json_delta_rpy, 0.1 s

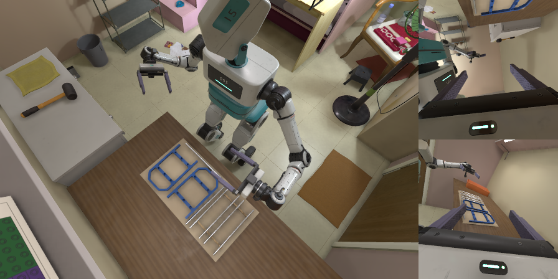R 341 -284 242, 51 86 -7, 82 -46 33, 128. L 421 236 277, 3 -100 -7, 100 3 1, 128. Base. Camera 697 390 1162, -32 -28 -91, -67 75 1

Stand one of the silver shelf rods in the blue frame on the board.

{"right": {"position": {"x": 0.9, "y": 2.5, "z": -1.4}, "rotation": {"roll": -0.2, "pitch": 0.2, "yaw": 0.1}}, "left": {"position": {"x": 0.9, "y": 0.4, "z": -1.0}, "rotation": {"roll": 0.2, "pitch": 0.2, "yaw": 0.5}}}
